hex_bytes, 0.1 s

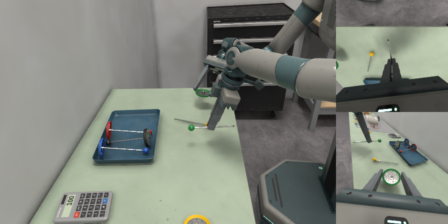R 114 531 1032, -56 50 -66, -80 -11 59, 67. L 111 531 768, -31 95 10, 3 11 -99, 4. Camera 609, -4 52 85, 100 7 0

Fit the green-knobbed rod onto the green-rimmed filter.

87A7A37AC82A8E569F8EA84F78C7C98AA8575F0FFF
